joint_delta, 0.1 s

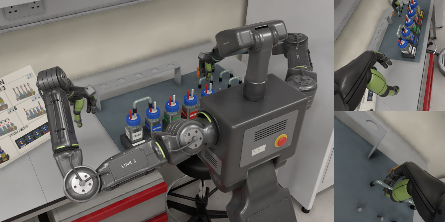R joints 93 45 -103 87 65 -54 53, 605 -237 70, -3 0 -100, 100 1 -3, 7, tips 15 34 124, 24 56 125, 6 56 126, -10 40 63, -21 39 57. L joints 151 98 -111 106 115 -98 -27, 319 428 283, -1 1 -100, -68 73 1, 60, tips 15 -9 124, 24 -85 125, 6 -85 126, -10 -40 66, -22 -40 59. Torso joints 456. Base. Camera -669 663 1038, 70 -38 -60, -49 -87 -2

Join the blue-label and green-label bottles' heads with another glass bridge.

R523505514507523472483493t501512497i499495498m499494498r500500498l500500498 L500501500500500500500500t501500500i500500500m500499500r500500499l500500499
